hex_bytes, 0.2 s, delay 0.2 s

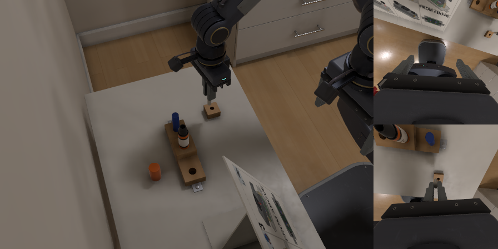R 29 849 697, -1 100 0, -49 0 87, 9. L 255 634 446, 0 100 0, -49 0 87, 110. Camera 951, -3 82 58, 100 3 0

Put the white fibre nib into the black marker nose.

98E7096C1800800800F1C800801800800800800000
